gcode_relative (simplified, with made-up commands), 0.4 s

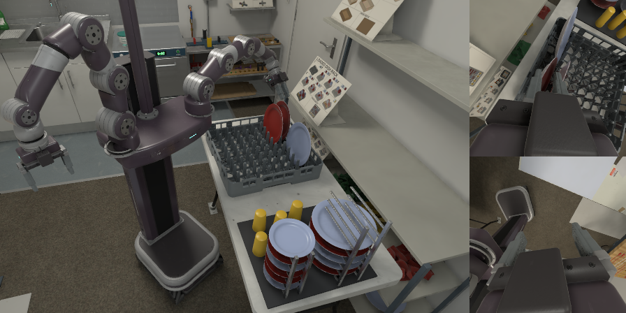R 126 -444 440, 0 -1 -100, 0 -100 1, 94. L 155 703 291, 69 -15 -71, -20 -98 1, 26. Base. Camera 955 -538 1083, -52 56 -65, 72 70 3

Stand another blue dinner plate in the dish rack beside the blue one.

T1 G91 G1 X0.3 Y0.0 Z-0.1
T2 G91 G1 X95.7 Y-7.7 Z-3.7 A-7.7 B-4.0 C4.6 S25.7
